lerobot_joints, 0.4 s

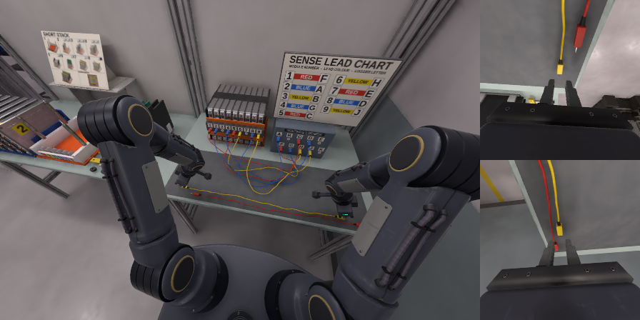R joints -16 36 -30 117 -58 38 132, 394 -363 60, -1 -48 -88, 100 -1 0, 22. L joints -3 33 -16 117 -68 43 135, 399 373 59, 1 48 -88, -100 2 0, 22. Torso joints 531. Base. Camera 48 16 718, 63 13 -77, 20 -98 0
{"right_j1.pos": -15.6, "right_j2.pos": 36.2, "right_j3.pos": -30.2, "right_j4.pos": 117.3, "right_j5.pos": -57.7, "right_j6.pos": 37.6, "right_j7.pos": 131.6, "right_grip.pos": 20, "left_j1.pos": -2.9, "left_j2.pos": 33.1, "left_j3.pos": -16.2, "left_j4.pos": 117.0, "left_j5.pos": -67.8, "left_j6.pos": 42.8, "left_j7.pos": 135.4, "left_grip.pos": 20, "t1.pos": 531.2, "forward.pos": 0.0, "left.pos": 0.0, "turn_left.pos": 0.0}

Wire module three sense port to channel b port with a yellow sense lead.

{"right_j1.pos": -14.4, "right_j2.pos": 36.0, "right_j3.pos": -28.9, "right_j4.pos": 117.5, "right_j5.pos": -58.7, "right_j6.pos": 38.1, "right_j7.pos": 132.6, "right_grip.pos": 20, "left_j1.pos": -2.8, "left_j2.pos": 33.5, "left_j3.pos": -16.3, "left_j4.pos": 116.9, "left_j5.pos": -67.8, "left_j6.pos": 42.7, "left_j7.pos": 135.6, "left_grip.pos": 20, "t1.pos": 531.2, "forward.pos": -0.1, "left.pos": 0.0, "turn_left.pos": 0.0}
